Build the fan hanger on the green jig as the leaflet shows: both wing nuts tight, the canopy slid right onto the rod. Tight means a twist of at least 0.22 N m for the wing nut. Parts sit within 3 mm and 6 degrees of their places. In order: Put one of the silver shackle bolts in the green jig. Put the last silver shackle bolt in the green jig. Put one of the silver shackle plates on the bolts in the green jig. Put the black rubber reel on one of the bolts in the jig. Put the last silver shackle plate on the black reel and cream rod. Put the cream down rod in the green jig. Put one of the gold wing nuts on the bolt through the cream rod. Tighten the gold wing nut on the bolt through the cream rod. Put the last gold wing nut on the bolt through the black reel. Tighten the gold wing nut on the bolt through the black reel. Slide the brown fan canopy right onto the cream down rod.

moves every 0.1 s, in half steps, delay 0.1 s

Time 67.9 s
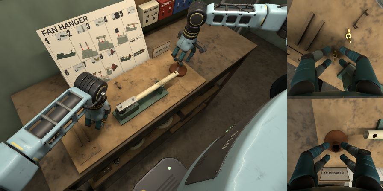C557 R552632383501600501422501438025t519479631i519521631m481521631r481479631e623565357 L465645309490600503526500597020t519518631i519482631m481482631r481518631e442577237

hold
hold
hold
Lt500495500i500506500m500505500r500495500
hold
Lt500495500m500505500r500495500
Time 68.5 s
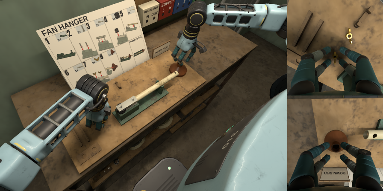C557 R552632383501600501422501438025t519479631i519521631m481521631r481479631e623565357 L465647309490599503526500597015t519516631i519485631m481484631r481516631e442578237

Lt500495500i500506500m500505500r500495500
Lt500495500i500506500m500505500r500495500
Lt500495500i500506500m500505500r500495500
Lt500495500i500505500m500505500r500495500
Lt500495500m500505500r500495500
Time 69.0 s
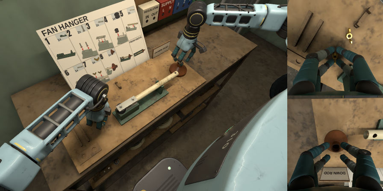C557 R552632383501600501422501438025t519479631i519521631m481521631r481479631e623565357 L465647309490599503526500597000t519508631i519493631m481491631r481509631e442578237

Lt500497498i500505497m500505497r500495497
Lt500494496i500512494m500512494r500489494
Lt500490494i500518490m500518490r500482490
Lt500489494i500518490m500518490r500482490
Lm500518490
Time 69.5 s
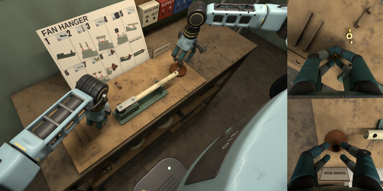C557 R552632383501600501422501438025t519479631i519521631m481521631r481479631e623565357 L465647309490599503526500597000t519506630i519495631m481493631r481507631e442578237

hold
hold
L499486498
L501472497500496500500
L504452502500470500500
L510438508500440500500
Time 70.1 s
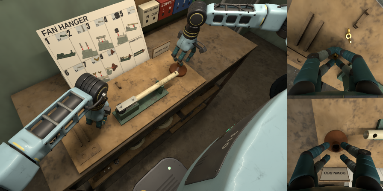C557 R552632383501600501422501438025t519479631i519521631m481521631r481479631e623565357 L465643309490599503523500597000t519506630i519495631m481493631r481507630e442577237

L517430516500408500500
L522430521500384500500e514484545
L530436526500370500500
L536446532500364500500
L544458541500362500500
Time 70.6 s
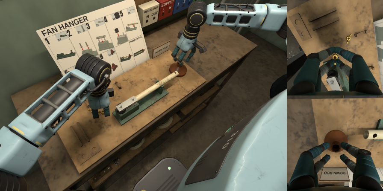C557 R552632383501600501422501438025t519479631i519521631m481521631r481479631e623565357 L469631314491599496453499588000t519506630i519495631m481493631r481507630e444574245

L552468546500362500500
L556476550500362500500
L557480552500360500500
L557482552500360500500
L557482552500362500500
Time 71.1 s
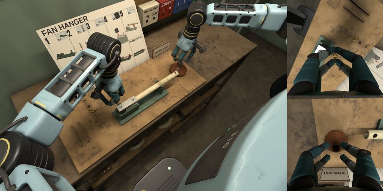C557 R553632383501600501422501438025t519479631i519521631m481521631r481479631e623565357 L479626324498599490401500516000t519506630i519495631m481493631r481507630e452576258

L555482548500366500500
L553484545502376499500
L543488535502400499500
L532492525502426499500
L518494515500456500500
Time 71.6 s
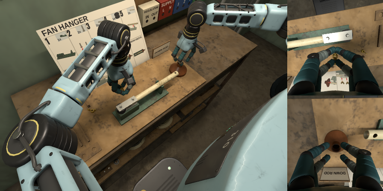C557 R553632383501600501422501438025t519479631i519521631m481521631r481479631e623565357 L488623333506599491418500443000t519506630i519495631m481493631r481507630e459577266

hold
hold
hold
L500498496503498501500
hold
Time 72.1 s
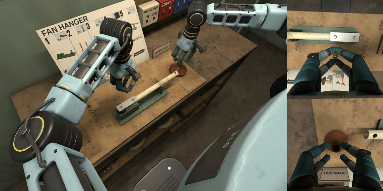C557 R552632383501600501422501438025t519479631i519521631m481521631r481479631e623565357 L490623334506599491424499435000t519506630i519495631m481493631r481507630e460577266

hold
L499500498500500500500
L499500498
hold
hold
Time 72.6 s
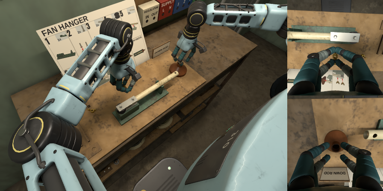C557 R553632383501600501422501438025t519479631i519521631m481521631r481479631e623565357 L490623334506599492424500435000t519506630i519495631m481493631r481507630e460577266

L508498486
L518500475
L530502458
L539502445
L541502444
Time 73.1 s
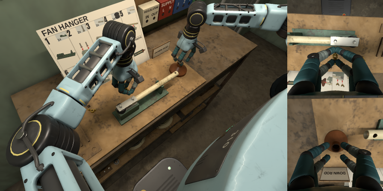C557 R552632383501600501422501438025t519479631i519521631m481521631r481479631e623565357 L493623329506600492424500435000t519506630i519495631m481493631r481507630e459579264

L534502451
L522504468
L512508481
L504510491
L501510494
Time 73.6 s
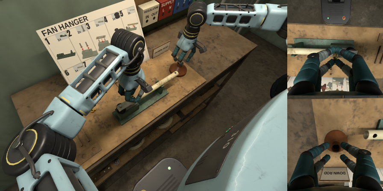C557 R553632383501600501422501438025t519479631i519521631m481521631r481479631e623565357 L498625324506599492424500435000t519506630i519495631m481493631r481507630e458581262

hold
L501504497
hold
hold
Lt500490495
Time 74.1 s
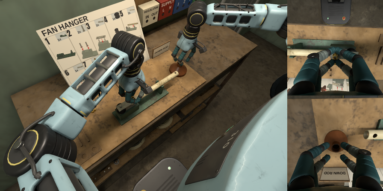C557 R553632383501600501422501438025t519479631i519521631m481521631r481479631e623565357 L498626324506599492424500435000t519506630i519495631m481493631r481507630e458582262

Lt500494497i500511494m500512494r500488494
L499496498505500504500t500502500i500500498m500502498r500498498
L498494501510500505500t500507501i500492500m500494500r500506500
L497496502515500509500t500507501i500492501m500493501r500507501
L495498503515502509500t500505501m500494501r500506501
L496500500511516507500r500503501
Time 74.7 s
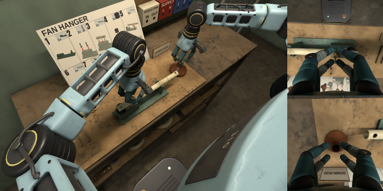C557 R552632383501600501422501438025t519479631i519521631m481521631r481479631e623565357 L498625324503600497424500435007t519513631i519489631m481488631r481512631e457581261

L497502499506538506500m500499500r500501500
L499500498504578502500i500499500
L499500498501614502500
L499498498500642500500
L498500497500654500500
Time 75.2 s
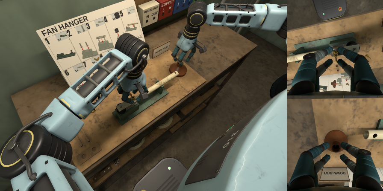C557 R553632383501600501422501438025t519479631i519521631m481521631r481479631e623565357 L497625325500600500404500472011t519513631i519486631m481486631r481514631e456579261

L501500497500660500500r500499500
L501500497500662500500r500498500
L501500497500662500500
L501498497500662500500i500502499r500497499
L500498496500662500500
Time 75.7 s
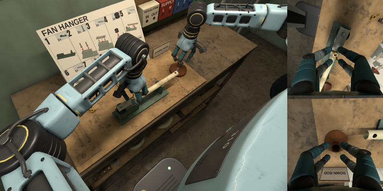C557 R552632383501600501422501438025t519479631i519521631m481521631r481479631e623565357 L497626325500600500428500569012t519513631i519485632m481486631r481515632e454574261

L500498496500664500500i500503499r500496499
L498500497500664500500
L500500496500664500500r500496499
L501498497500662500500i500503499
L501498497500662500500i500504499r500496498
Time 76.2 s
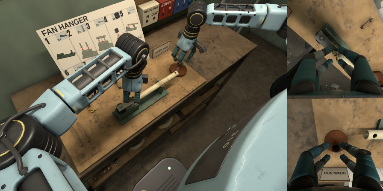C557 R553632383501600501422501438025t519479631i519521631m481521631r481479631e623565357 L497626325500600499527501596012t519513631i519485631m481486631r481515632e454571262

L499498498500662500500r500496498
L499498498502664499500r500496498
L501500497502664499500
L500498496500664500500r500496499
L500498496500662500500i500504499
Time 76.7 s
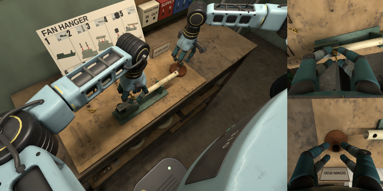C557 R552632383501600501422501438025t519479631i519521631m481521631r481479631e623565357 L497626325500600500598500522011t519513631i519486631m481486631r481514631e453568262

L500498496500662500500
L501500497499662498500
L499500498500664500500
L499498498500664500500
L499498498500664500500
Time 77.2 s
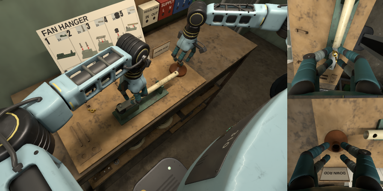C557 R552632383501600501422501438025t519479631i519521631m481521631r481479631e623565357 L497626325500600500566500425011t519513631i519487631m481486631r481513631e453566262

L500498496500662500500
L500500496500654500500
L500498496500616500500r500498499
hold
hold
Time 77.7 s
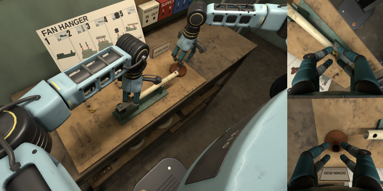C557 R553632383501600501422501438025t519479631i519521631m481521631r481479631e623565357 L497626325500600500475500403010t519513631i519487631m481486631r481513631e453564262

hold
hold
hold
L499488498500484500500
L499478498500462500500t500495500i500502499m500505500r500499500
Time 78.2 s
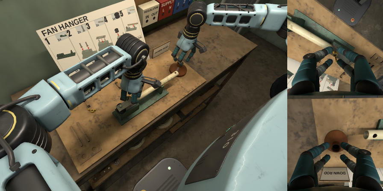C557 R553632383501600501422501438025t519479631i519521631m481521631r481479631e623565357 L497626325500600500468500405010t519513631i519487631m481486631r481513631e453564262

L501472497500420500500i500501500r500501500
L501474497500384500500t500495500i500499500m500505500
L501480497500356500500t500495500m500505500
L499486498500342500500t500495500m500505500
L498492497500336500500t500497499i500506499m500505498r500495499
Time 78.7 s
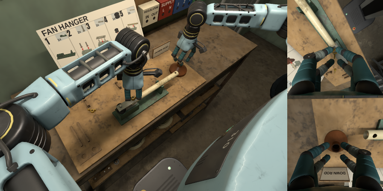C557 R553632383501600501422501438025t519479631i519521631m481521631r481479631e623565357 L497621325500600500529500404003t519507631i519487631m481492631r481514631e453563262

L500496496500334500500t500493496i500514495m500511494r500487495
L500498496500334500500t500490494i500520492m500517491r500480492
L501498497500334500500t500489494i500518491m500516491r500482492
L501500497500334500500t500490495
L501500497501334502500
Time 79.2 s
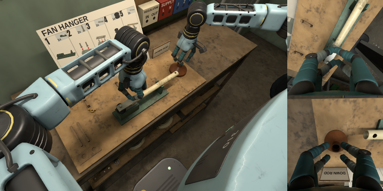C557 R552632383501600501422501438025t519479631i519521631m481521631r481479631e623565357 L497621325500600499598500482000t519503630i519493630m481497629r481508630e453564262

L501498497501334502500
L499498498501334502500
L499498498500334500500
L500500496500334500500e502518499
L500500496500334500500
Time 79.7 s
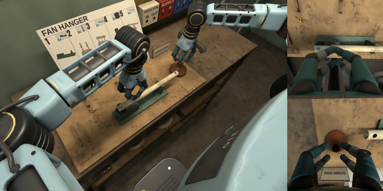C557 R553632383501600501422501438025t519479631i519521631m481521631r481479631e623565357 L497621325500600500561500579000t519503630i519493630m481497629r481508630e453566262

L500500496500332500500
L501500497500332500500
L501500497500334500500
L501502497500334500500
L501506497500334500500
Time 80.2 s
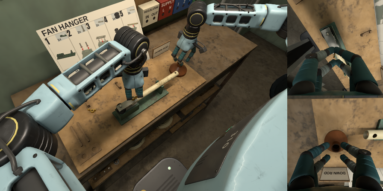C557 R552632383501600501422501438025t519479631i519521631m481521631r481479631e623565357 L497621325500600500457500590000t519503630i519493630m481497629r481508630e453569262

L498514497500334500500
L499520498500350500500
L499524498500430500500
L501524497500524500500
L500516496500600500500
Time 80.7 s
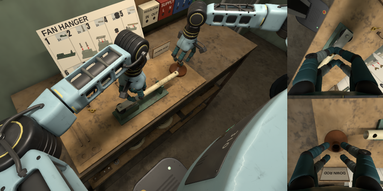C557 R552632383501600501422501438025t519479631i519521631m481521631r481479631e623565357 L497624325500600500403500525000t519503630i519493630m481497629r481508630e454573261

L500508496500638500500
L500502496500652500500
L501500497500656500500
L501500497500658500500
L501500497500660500500
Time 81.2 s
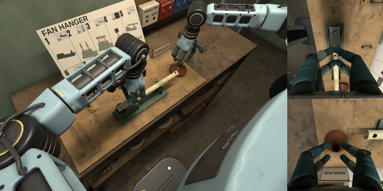C557 R552632383501600501422501438025t519479631i519521631m481521631r481479631e623565357 L497626325500600499458501591000t519503630i519493630m481497629r481508630e454570262

L501500497502660499500
L499500498502660499500
L498500497502660499500
L498500497500660500500
L500500496500660500500
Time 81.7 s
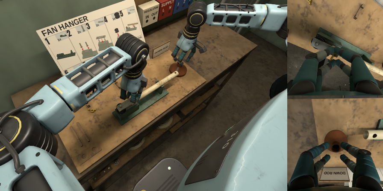C557 R553632383501600501422501438025t519479631i519521631m481521631r481479631e623565357 L497626325500600500559500581000t519503630i519492630m481497629r481508630e453568262

L501500497500660500500
L501500497500660500500
L501498497500644500500
L501490497500564500500
L500482496502472499500
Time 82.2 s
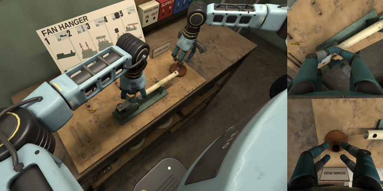C557 R552632383501600501422501438025t519479631i519521631m481521631r481479631e623565357 L497626325499600500600501493000t519503630i519492630m481497629r481508630e453566262

L498476497502396499500t500492496i500514493m500512493r500487493
L498474497500358500500t500493497i500512495m500511495r500489495
L499478498500344500500t500492496i500514493m500513493r500487493
L501484497500340500500t500491495i500516492m500514492r500485492
L501490497500338500500t500490495i500517491m500516491r500484492
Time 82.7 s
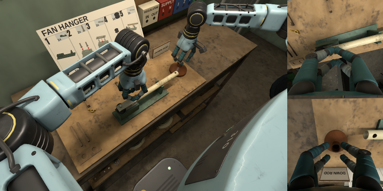C557 R552632383501600501422501438025t519479631i519521631m481521631r481479631e623565357 L497622325500600500582500557000t519503630i519492630m481497630r481508630e453566262

L501494497500336500500
L500498496500336500500
L501498497500336500500
L499498498500336500500
L499498498500336500500
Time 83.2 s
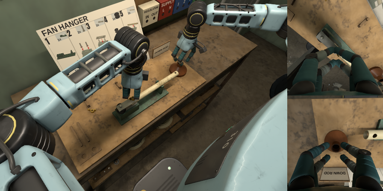C557 R552632383501600501422501438025t519479631i519521631m481521631r481479631e623565357 L497621325500600500489500599000t519503630i519493630m481497629r481508630e453567262

L498500497500336500500
L500500496500336500500
L501504497500336500500
L501508497500336500500
L501514497500336500500
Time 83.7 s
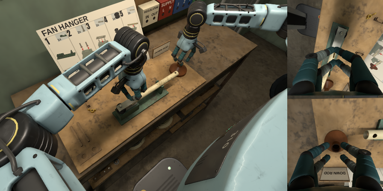C557 R552632383501600501422501438025t519479631i519521631m481521631r481479631e623565357 L497621325500600500407500537000t519503630i519493630m481497629r481508630e453570262

L500520496500352500500
L500522496500432500500
L501522497500524500500
L499516498500602500500
L499510498500642500500
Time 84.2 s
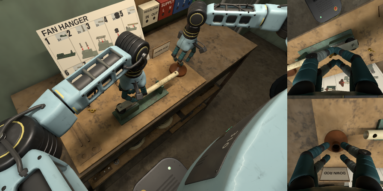C557 R552632383501600501422501438025t519479631i519521631m481521631r481479631e623565357 L497625325500600500401500484000t519503630i519493630m481497629r481508630e454572261

L499504498500656500500
L500500496500662500500
L500500496500662500500
L500500496500664500500
L501500497500664500500
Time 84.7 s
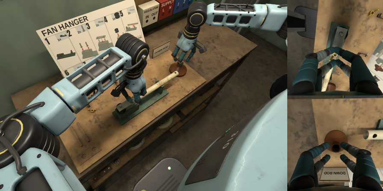C557 R553632383501600501422501438025t519479631i519521631m481521631r481479631e623565357 L497626325500600500435500576000t519503630i519493630m481497629r481508630e453570262

L501500497500664500500
L501500497500664500500
L501500497500664500500
L501500497500664500500
L498500497500664500500
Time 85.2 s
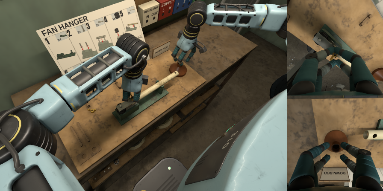C557 R552632383501600501422501438025t519479631i519521631m481521631r481479631e623565357 L497626325500600499536501593000t519503630i519492630m481497629r481508630e453567262

L498500497500664500500
L498500497500664500500
L501500497499664498500
L501500497499658498500
L501500497499616498500
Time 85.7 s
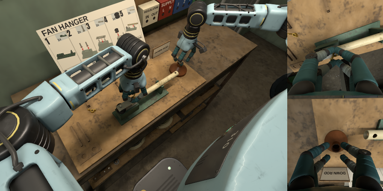C557 R553632383501600501422501438025t519479631i519521631m481521631r481479631e623565357 L497626325499600500599501512000t519503630i519492630m481497629r481508630e453565262

L501500497502570499500
hold
hold
L498500497
hold
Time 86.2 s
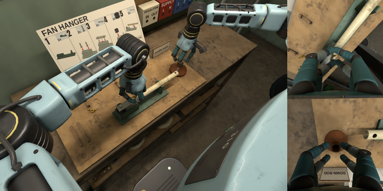C557 R552632383501600501422501438025t519479631i519521631m481521631r481479631e623565357 L497626325500600500596500471000t519503630i519492630m481497629r481508630e453565262

hold
L499492498500452500500
L499482498500404500500
L501476497500364500500t500492496i500514493m500513493r500487494
L501474497500346500500t500491495i500516492m500514492r500485492
